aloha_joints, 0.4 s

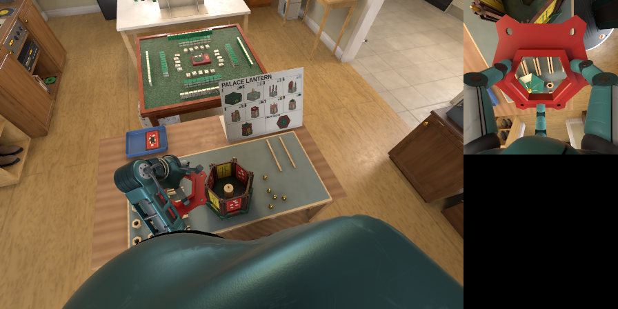R joints 0 10 121 -40 -104 -137, 431 -75 236, 2 -6 -100, -46 89 -6, 105, tips 0 -61 153, 53 31 153, -52 30 153. Torso joints 812. Base. Head -37 57. Camera 86 -41 893, 43 -33 -84, -60 -80 0
[-0.005, 0.176, 2.111, -0.694, -1.821, -2.386, 0.71, 0.000, -0.061, 0.153, 0.053, 0.031, 0.153, -0.052, 0.030, 0.153, 0.812, 0.000, 0.000, 0.000, -0.644, 0.996]

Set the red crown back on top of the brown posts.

[0.293, 0.215, 2.135, -0.622, -1.838, -2.482, 0.61, 0.000, -0.046, 0.153, 0.028, 0.016, 0.151, -0.028, 0.016, 0.151, 0.812, 0.000, 0.000, 0.000, -0.644, 0.996]
